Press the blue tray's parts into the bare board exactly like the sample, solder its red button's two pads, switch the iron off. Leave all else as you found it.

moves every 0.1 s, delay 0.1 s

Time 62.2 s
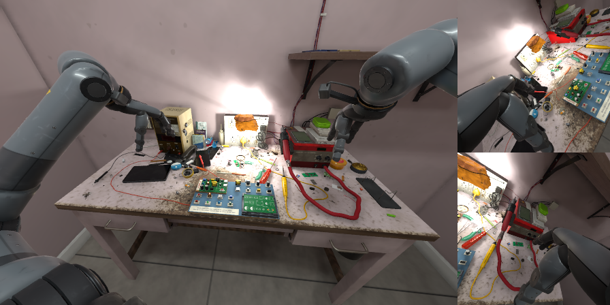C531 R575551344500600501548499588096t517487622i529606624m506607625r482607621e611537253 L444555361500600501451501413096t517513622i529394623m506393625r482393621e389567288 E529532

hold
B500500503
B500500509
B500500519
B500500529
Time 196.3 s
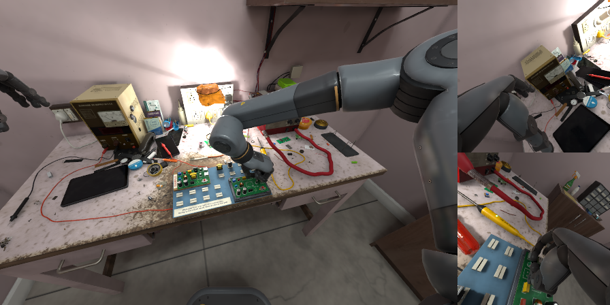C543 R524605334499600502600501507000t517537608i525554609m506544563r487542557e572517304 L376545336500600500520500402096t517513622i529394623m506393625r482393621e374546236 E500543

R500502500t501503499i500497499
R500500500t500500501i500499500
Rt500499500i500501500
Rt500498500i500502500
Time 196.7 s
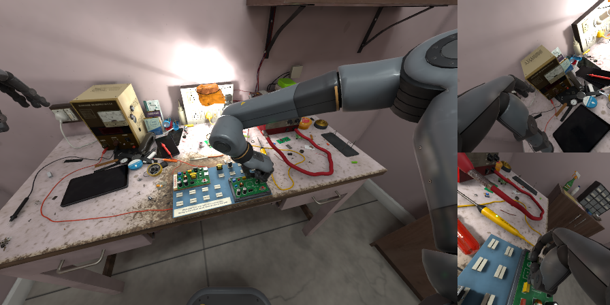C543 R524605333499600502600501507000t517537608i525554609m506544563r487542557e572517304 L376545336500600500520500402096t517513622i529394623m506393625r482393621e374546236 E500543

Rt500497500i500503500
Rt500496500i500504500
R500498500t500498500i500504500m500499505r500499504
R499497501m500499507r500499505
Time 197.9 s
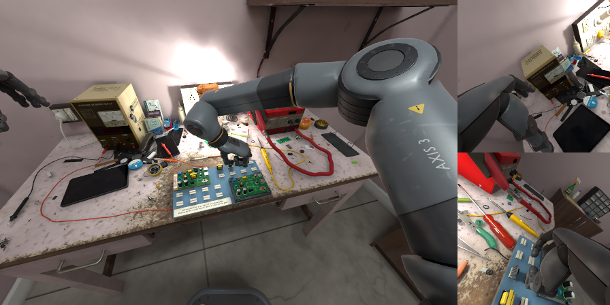C543 R506602347500600501600499508008t517530608i525563609m506544575r487540566e554521308 L376545336500600500520500402096t517513622i529394623m506393625r482393621e374546235 E500543

R494503505
hold
hold
hold
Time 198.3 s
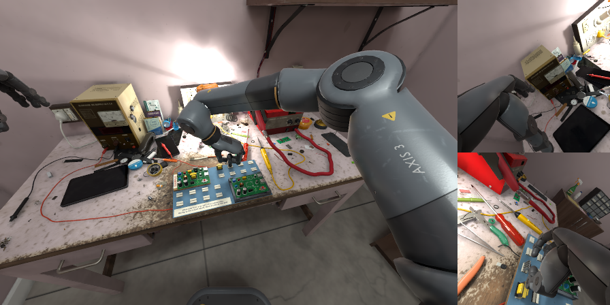C543 R502603349500600500600500509008t517530608i525563609m506544575r487540566e549524309 L376545336500600500520500402096t517513622i529394623m506393625r482393621e374546235 E500543

hold
R500504500
R501507500501500500500
R501507500
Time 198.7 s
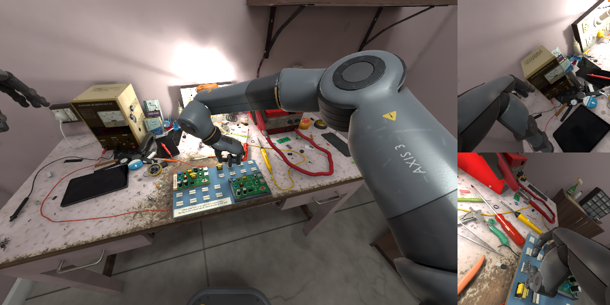C543 R502604350500600501600500509008t517530608i525563609m506544575r487540566e549524309 L376545336500600500520500402096t517513622i529394623m506393625r482393621e374546236 E500543

R500504500
hold
R500500500
Rt500504500i500497500
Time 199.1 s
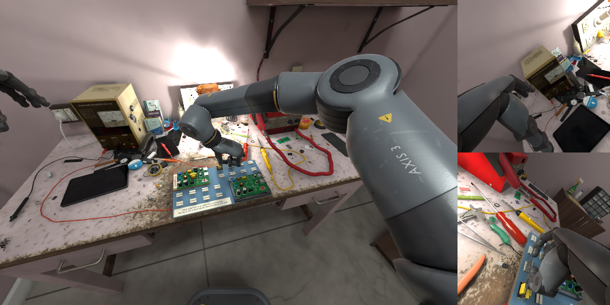C543 R503606350500600502600500509008t517530608i525563609m506544575r487540566e549525309 L376545336500600500520500402096t517513622i529394623m506393625r482393621e374546235 E500543

Rt500506500i499495500
hold
Ri499495500
Rt501499499i500498499
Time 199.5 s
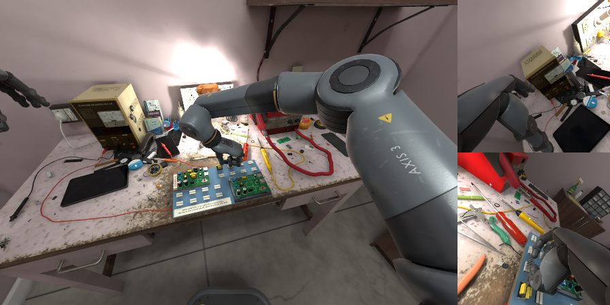C543 R503606350500600502600500509002t517534608i525560609m506544575r487540566e549525309 L376545336500600500520500402096t517513622i529394623m506393625r482393621e374546235 E500543

Rt501501498i500496497m500500498r500501499
Rt501502498m500500497r500500497
Rt501505498i500496498
Rt501506498i500495498m500500497r500500497
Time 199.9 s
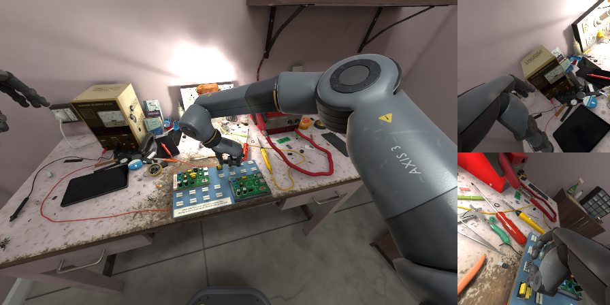C543 R503606350500600502600500509003t517532607i525559608m506544572r487540565e549525309 L376545336500600500520500402096t517513622i529394623m506393625r482393621e374546235 E500543

Rt501507498m500500497r500500497
Ri500494497m500500497r500500497
hold
Rm500500497r500500497
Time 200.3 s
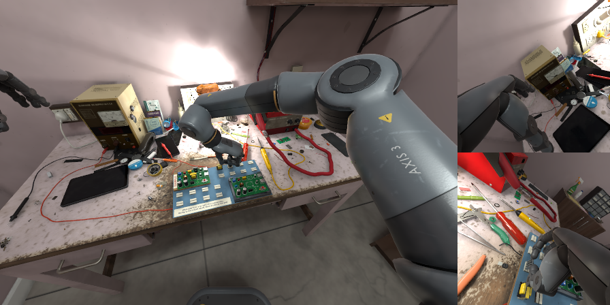C543 R503606350500600502600500509002t517533608i525559609m506544569r487540561e549525309 L376545336500600500520500402096t517513622i529394623m506393625r482393621e374546236 E500543

hold
hold
R500497500m500500497r500501498
R501493499
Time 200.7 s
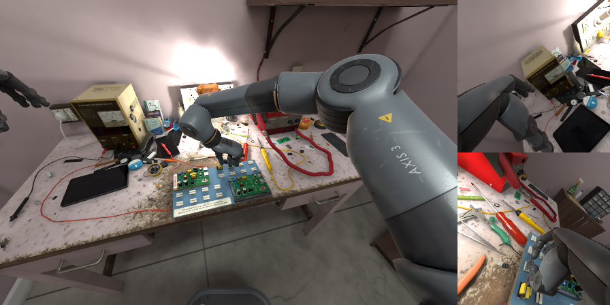C543 R503606350500600502600500509002t517533608i525559609m506544566r487540558e549525309 L376545336500600500520500402096t517513622i529394623m506393625r482393621e374546236 E500543

R506489494
R512486488m500501499r500501499
R522485479500499500500
R530487471
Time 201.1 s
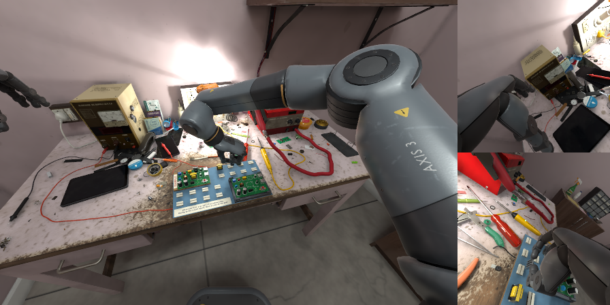C543 R506601346500600502600500509002t517533608i525559609m506544564r487542557e557519307 L376545336500600500520500402096t517513622i529394623m506393625r482393621e374546235 E500543

R530495470
R525503475
R517507484499500500500
R509506491
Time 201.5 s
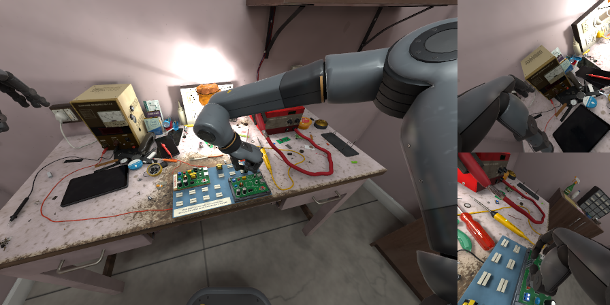C543 R517599335499600502600500510003t517533608i525559609m506545564r487542556e567515304 L376545336500600500520500402096t517513622i529394623m506393625r482393621e374546236 E500543

hold
R501501499
hold
hold
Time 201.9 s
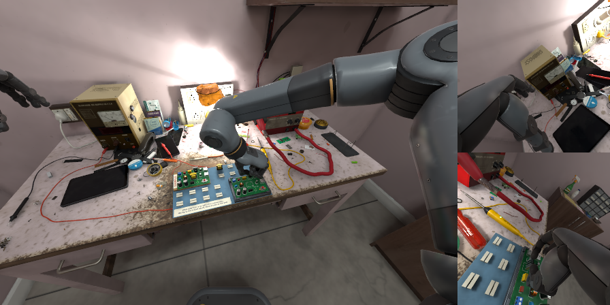C543 R520601333499600502600501510003t517533608i525559609m506545564r487542556e569515304 L376545336500600500520500402096t517513622i529394623m506393625r482393621e374546235 E500543

R500502501500501502500
R501503500500501504500
R501502500500501503500
R501502500
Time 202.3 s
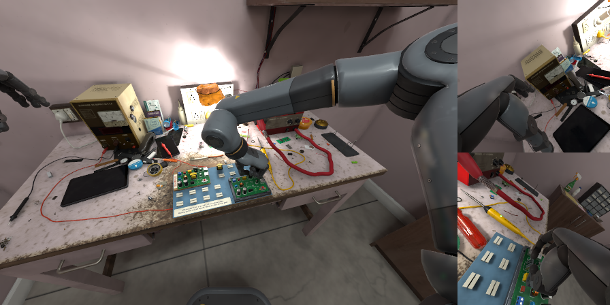C543 R520602333496600501600503509003t517533608i525559609m506545564r487542556e571516304 L376545336500600500520500402096t517513622i529394623m506393625r482393621e374546235 E500543

hold
R500502500
R500502500
R500502500
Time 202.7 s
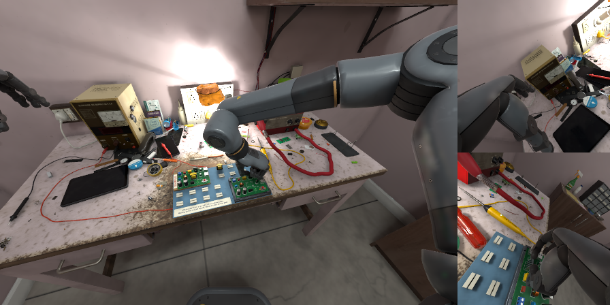C543 R520602333496600501600504509003t517533608i525559609m506545564r487542556e571516304 L376545336500600500520500402096t517513622i529394623m506393625r482393621e374546235 E500543

hold
hold
R500502500
R500503500
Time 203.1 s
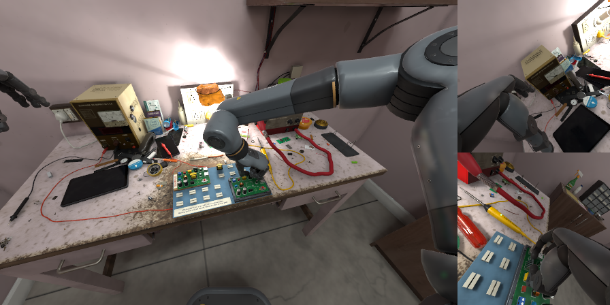C543 R520603333496600502600504509003t517533608i525559609m506545564r487542556e571516304 L376545336500600500520500402096t517513622i529394623m506393625r482393621e374546236 E500543

R500503500
R500504500
hold
hold
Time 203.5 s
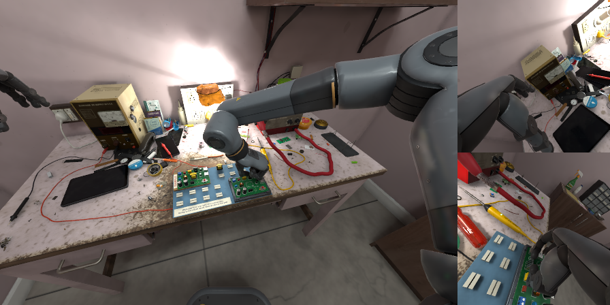C543 R520603333496600502600504508003t517533608i525559609m506545564r487542556e571517304 L376545336500600500520500402096t517513622i529394623m506393625r482393621e374546236 E500543

R500502500t501505498i500496499r500501500
R500500500500500500500t500502499i500498499
Rt500499500i500501500r500499500
Rt500498500r500499500
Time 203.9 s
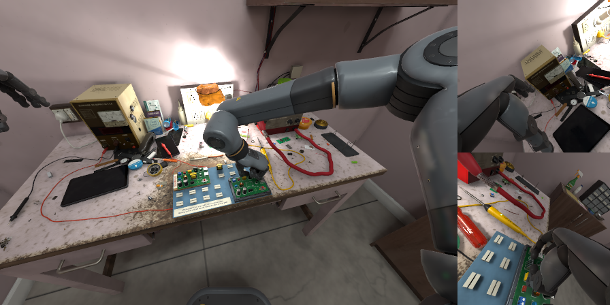C543 R520603333496600502600504509003t517533608i525559609m506545564r486543556e571517304 L376545336500600500520500402096t517513622i529394623m506393625r482393621e374546236 E500543

R500500500t500497500i500503500
Rt500497500i500503500m500500502r500500502
R500499500i500503500m500499505r500499505
R499497501m500498507r500500506
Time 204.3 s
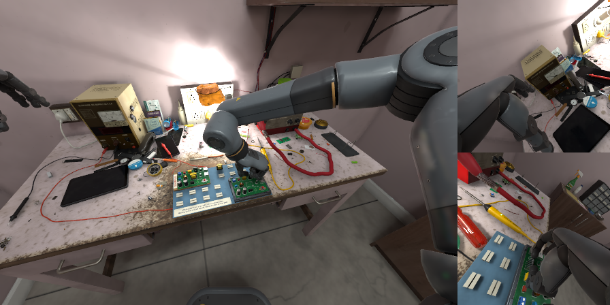C543 R520603333496600502600504509007t517530608i525561608m506545564r487542557e571517304 L376545336500600500520500402096t517513622i529394623m506393625r482393621e374546235 E500543

R494493503m500499507r500499506e494495499
R487491506t500498500i500503500m500500506r500499505
R477493511500500499500t500497500i500503500r500499504
R468496516500500498500
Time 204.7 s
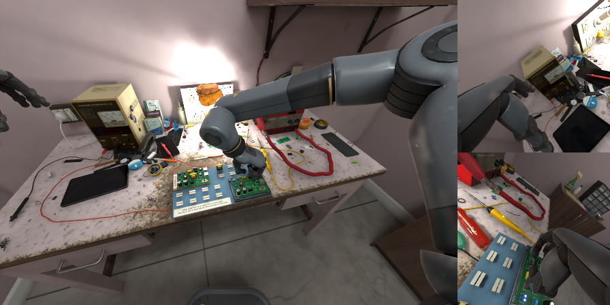C543 R515600335496600502600504508009t517529607i526564609m506543573r487540565e565516305 L376545336500600500520500402096t517513622i529394623m506393625r482393621e374546236 E500543

R463499518500500498500m500500501
R462501518500499498500
R466504516
R473508513500500499500
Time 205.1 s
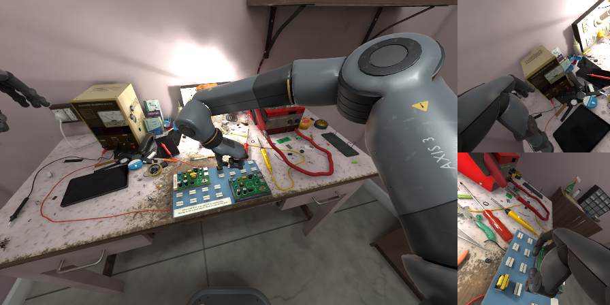C543 R501600342499600501600501509012t517527608i526566609m506544574r487540566e552520307 L376545335500600500520500402096t517513622i529394623m506393625r482393621e374546235 E500543

R482510509
R491510505
R497506502
hold
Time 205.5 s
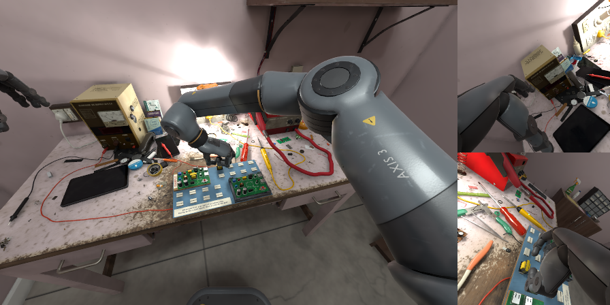C543 R493604346500600501600500509012t517527608i526566609m506544574r487540566e542526308 L376545336500600500520500402096t517513622i529394623m506393625r482393621e374546235 E500543

hold
hold
R500504500
R500508500
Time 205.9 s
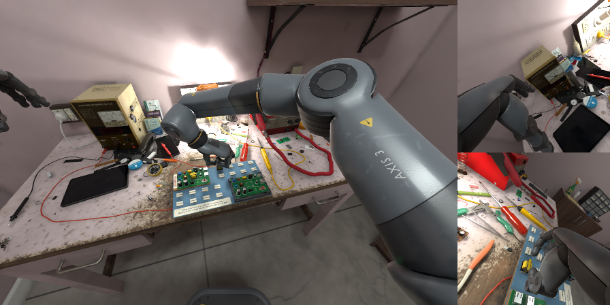C543 R493604346500600501600500509012t517527608i526566609m506544574r487540566e542526308 L376545336500600500520500402096t517513622i529394623m506393625r482393621e374546235 E500543

R501507500
R501503500
R500501500
hold
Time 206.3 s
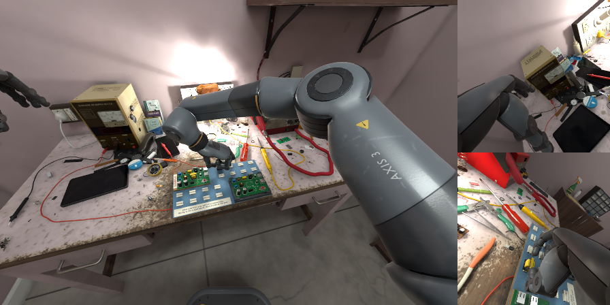C543 R493607346500600501600500509012t517527608i526566609m506544574r487540566e541527309 L376545336500600500520500402096t517513622i529394623m506393625r482393621e374546235 E500543

Rt500505500i499495500
hold
hold
Rt500498500i500500501
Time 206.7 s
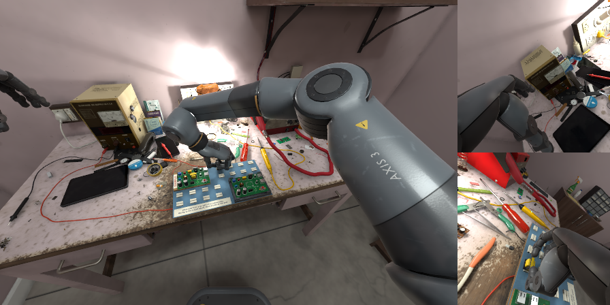C543 R493607346500600501600500509007t517530608i525563609m506544574r487540566e541527309 L376545336500600500520500402096t517513622i529394623m506393625r482393621e374546235 E500543

Rt501500499i500498499
Rt501501498i500497498m500500498r500500498
Rt501503499i500495498m500500497r500500497
Rt501504499
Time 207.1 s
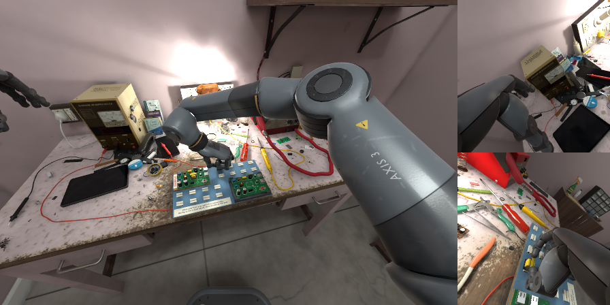C543 R493607346500600501600500509007t517529607i525562609m506544574r487540566e541527309 L376545336500600500520500402096t517513622i529394623m506393625r482393621e374546235 E500543

Rt501505499i500495498m500500497r500500497
Rt501506498i500494497m500500497r500500497
Rt501507498m500500497
Rm500500497r500500497
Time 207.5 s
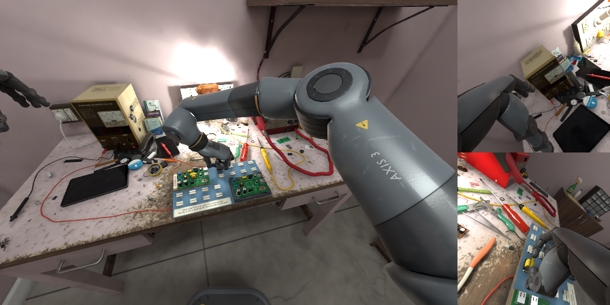C543 R493607346500600501600500509007t517529607i525561609m506544570r487540562e541527309 L376545336500600500520500402096t517513622i529394623m506393625r482393621e374546235 E500543

hold
Rm500500497r500501497
hold
R500499500
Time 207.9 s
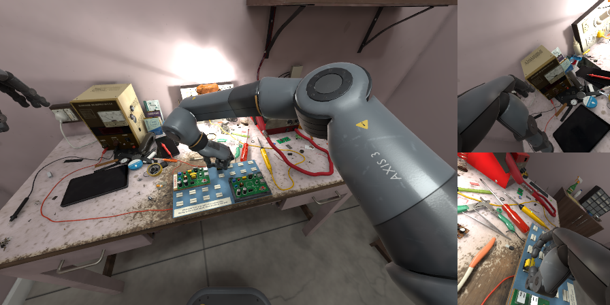C543 R493607346500600501600500509007t517529608i525561609m506544566r487541558e541527309 L376545336500600500520500402096t517513622i529394623m506393625r482393621e374546236 E500543

R500496500m500501498r500501499
R501489500
R501483499
R506479494
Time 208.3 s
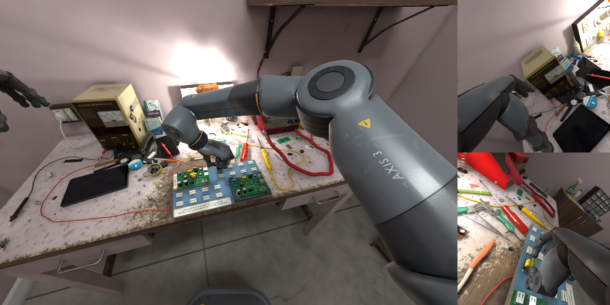C543 R493605346500600501600500509007t517529608i525561609m506544564r487542557e542526308 L376545335500600500520500402096t517513622i529394623m506393625r482393621e374546235 E500543

R517476486
R527481480
R534491474500500501500e536480493
R537498472
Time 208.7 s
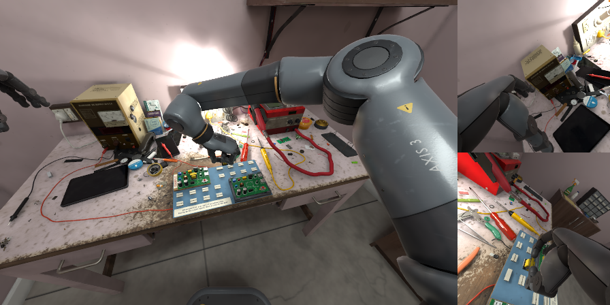C543 R501595340500600502600500509007t517529608i525561609m506545564r487542557e555516306 L376545336500600500520500402096t517513622i529394623m506393625r482393621e374546236 E500543

R538501471
R533506474
R526514480499500500500
R516517488
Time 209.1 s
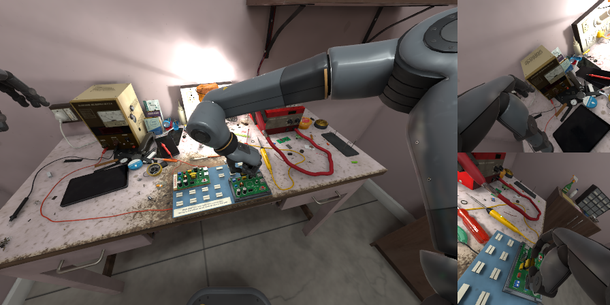C543 R516596328498600502600501509007t517529608i525561609m506545564r487542557e569513303 L376545336500600500520500402096t517513622i529394623m506393625r482393621e374546236 E500543

R507513495
R501508499
hold
hold
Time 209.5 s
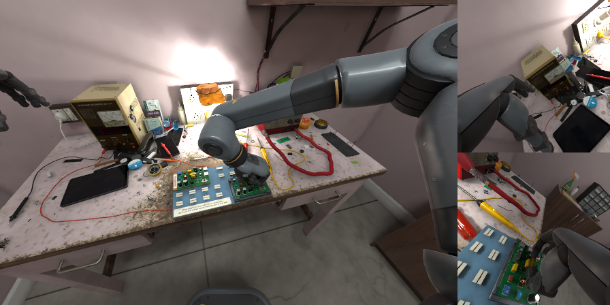C543 R519601326498600501600502509007t517529608i525561609m506545564r487542557e570514303 L376545336500600500520500402096t517513622i529394623m506393625r482393621e374546235 E500543

hold
R501502500500501501500
R500503500500501502500
R500502500
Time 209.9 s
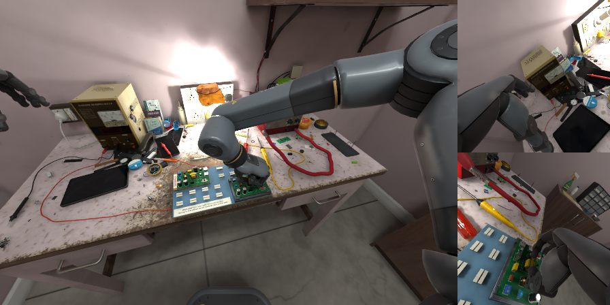C543 R519602326498600501600502509007t517529608i525561609m506545564r487542557e570515303 L376545336500600500520500402096t517513622i529394623m506393625r482393621e374546236 E500543

R500501500
R500502500
R500502500
R501502500
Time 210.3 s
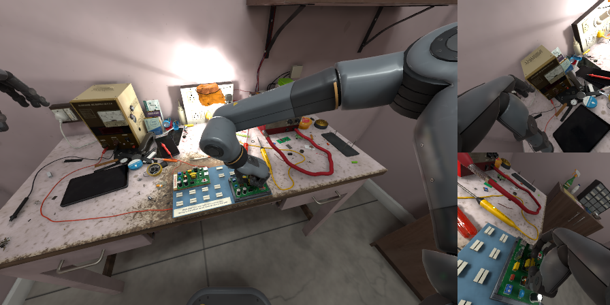C543 R519603326497600501600503508007t517529608i525561609m506545564r487542557e571515304 L376545336500600500520500402096t517513622i529394623m506393625r482393621e374546236 E500543

hold
R500502500
R500501500
hold
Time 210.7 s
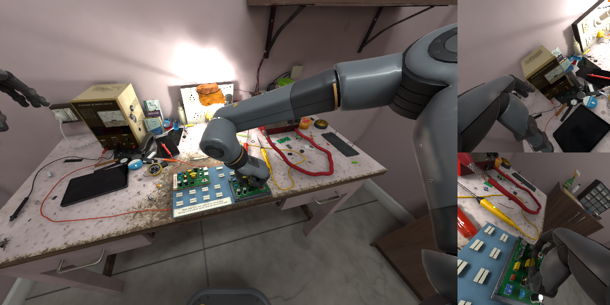C543 R519603326497600501600503508007t517529608i525561609m506545564r487542557e571516304 L376545336500600500520500402096t517513622i529394623m506393625r482393621e374546236 E500543

hold
R501501500
R501502500
R501503500
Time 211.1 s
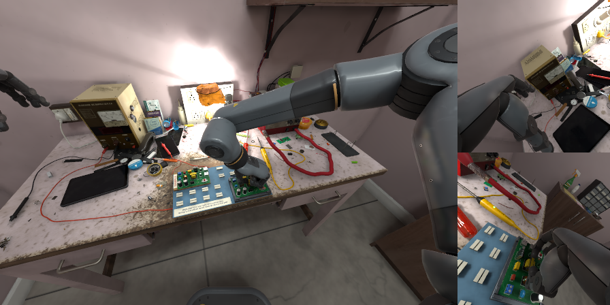C543 R519603326497600501600503508008t517529608i525561609m506545564r487542557e571516304 L376545336500600500520500402096t517513622i529394623m506393625r482393621e374546236 E500543

R501504500
hold
hold
R501502500t500504499i500497500
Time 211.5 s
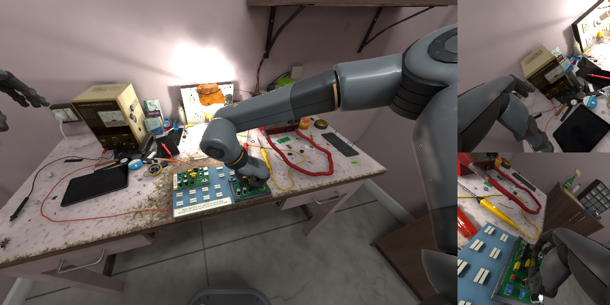C543 R519604326497600501600503508008t517529607i525561608m506545564r487542557e571516304 L376545336500600500520500402096t517513622i529394623m506393625r482393621e374546236 E500543

R501500500500500500500t500500501i500499500
Rt500499500i500501500
Rt500498500i500502500
Rt500497500i500504500
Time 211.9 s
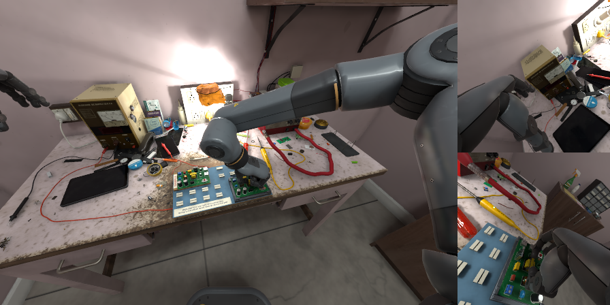C543 R519603326497600501600503508008t517528608i525561609m506545564r487542557e571516303 L376545336500600500520500402096t517513622i529394623m506393625r482393621e374546236 E500543

R500500500t500497500
R500499500i500503500m500500502r500500501
R500496500t500501500i500502500m500499505r500499505
R500490500t500501500m500499507
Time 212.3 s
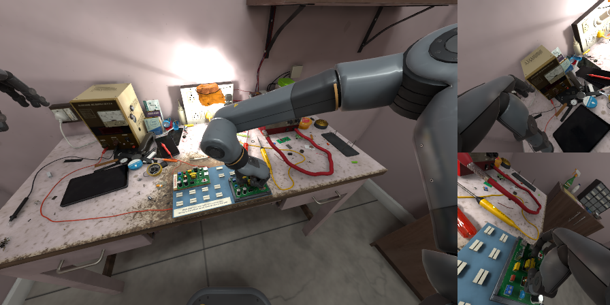C543 R520603326497600501600503508013t517525608i526565609m506545564r487542557e571516304 L376545336500600500520500402096t517513622i529394623m506393625r482393621e374546236 E500543

R500484501i500501500m500499507r500499506
R503477508501500500500m500500506r500499505
R507474516501499499500
R512479525502499499500e506490493
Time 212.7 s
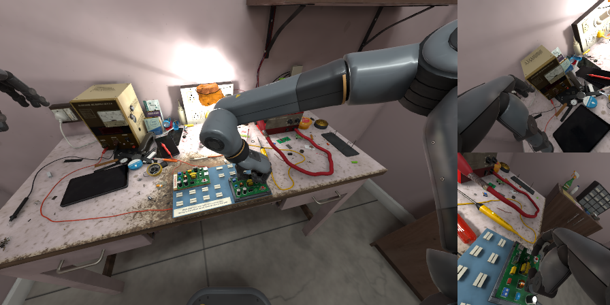C543 R520597327497600502600503508012t517526608i526566609m506543573r487540564e573513302 L376545336500600500520500402096t517513622i529394623m506393625r482393621e374546236 E500543

R514488531503499499500r500500501
R514493531503499499500
R513495527502499499500
R509496519502499499500
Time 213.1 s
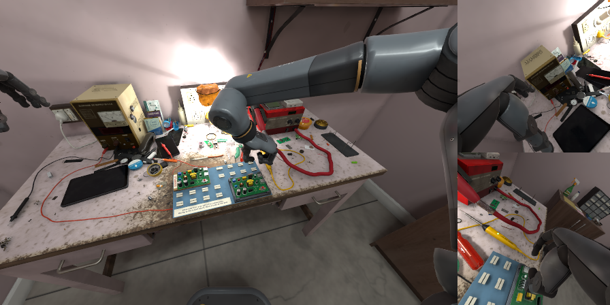C543 R526590340498600505599501510012t517526608i526566609m506544574r487540566e575511300 L376545336500600500520500402096t517513622i529394623m506393625r482393621e374546235 E500543

R506497512502499499500
R502498506
hold
R500500500
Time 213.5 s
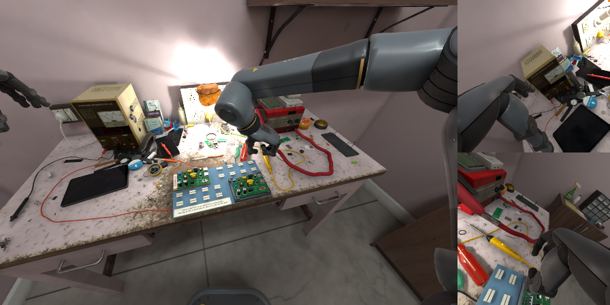C543 R528589346499600507599500511013t517526608i526566609m506544574r487540566e576511300 L376545336500600500520500402096t517513622i529394623m506393625r482393621e374546235 E500543

hold
hold
Rt500497504i500504506m500500505r500500501
Rt500487512i501516514m500503520r500498513
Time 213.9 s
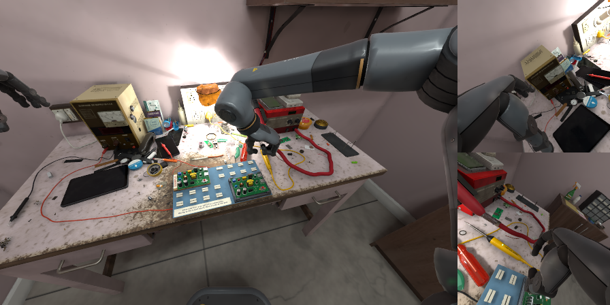C543 R528589346499600507599500511013t517526608i526566609m506544575r487540566e576511300 L376545336500600500520500402096t517513622i529394623m506393625r482393621e374546235 E500543

Rt500475515i502531515m500524541r500511538
Rt500468511i503531509m500555544r497546553
Rt500473503i502523500m500553529r495564540
Ri501510498m500539509r495555516
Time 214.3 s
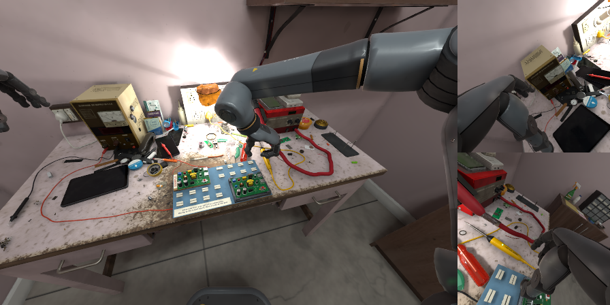C543 R528589346499600507599500511061t517503623i528596625m506565616r487550605e576511300 L376545336500600500520500402096t517513622i529394623m506393625r482393621e374546235 E500543

Rm500519500
Rr499511498
Rt500502501i499493502m500497500r500498499
R500500500500500499500t500508502i499487502m500489500r501491500
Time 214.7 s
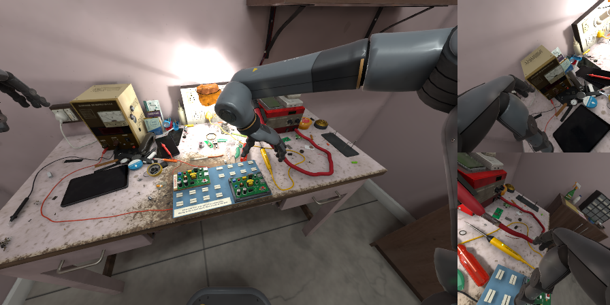C543 R528589346499600507599500511096t517487622i529606623m506606625r482604621e576511300 L376545336500600500520500402096t517513622i529394623m506393625r482393621e374546235 E500543

R499500501500500498500t500511502i499485501r501488500
R499502503500500497500t500513501i499489500m500489500r501488500
R499503504501500496500i499491499m500489499r501488500
R500505506501500494500i499489500m500489500r501488500
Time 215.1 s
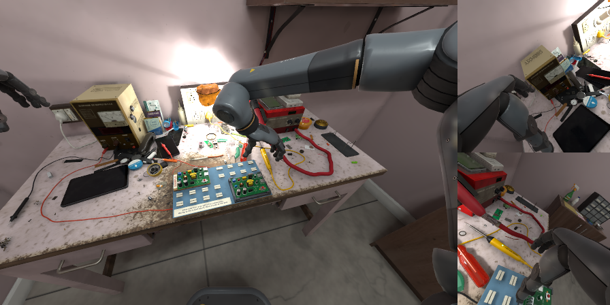C543 R528589347502600507599497511078t517498625i528590625m506594625r483593621e574511300 L376545336500600500520500402096t517513622i529394623m506393625r482393621e374546235 E500543

R501507506501500492500t500505499i499489500m500488500r501488500
R503510508501500492500t500509499i499488500m500488500r501488500
R504512509501500491500t500510500i499488500m500488500r501488500
R506513509501500491500t500510500i499495500m500489500r501493500
